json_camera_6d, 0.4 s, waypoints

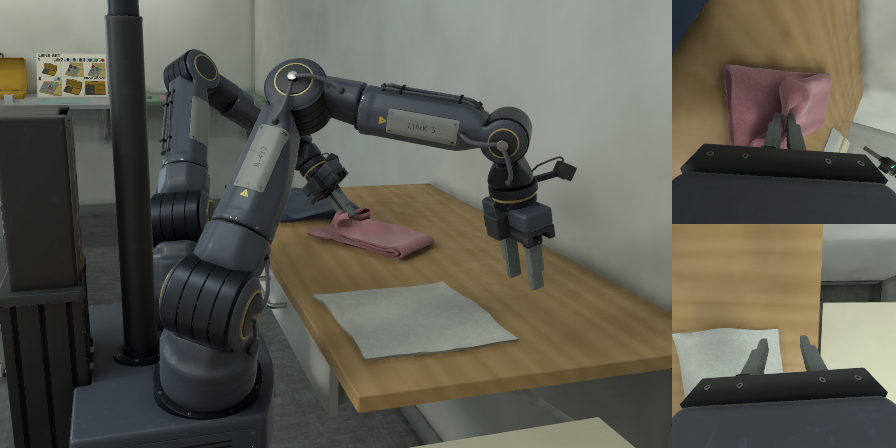R 288 77 1055, 22 91 36, 37 27 -89, 45. L 30 -24 1632, 59 79 -15, 55 -53 -65, 7. Base. Camera 1354, 3 -96 -28
{"right": {"position": [0.288, 0.077, 1.055], "rotation": [0.906, -0.324, 0.274, 0.365, 0.268, -0.892], "gripper": 0.045}, "left": {"position": [0.030, -0.024, 1.632], "rotation": [0.596, -0.300, 0.745, 0.545, -0.529, -0.650], "gripper": 0.007}, "base": [0.000, 0.000, 0.000]}

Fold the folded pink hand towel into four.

{"right": {"position": [0.288, 0.077, 1.056], "rotation": [0.906, -0.324, 0.274, 0.365, 0.269, -0.891], "gripper": 0.045}, "left": {"position": [0.021, -0.025, 1.646], "rotation": [0.596, -0.300, 0.745, 0.544, -0.532, -0.649], "gripper": 0.005}, "base": [0.000, 0.000, 0.000]}
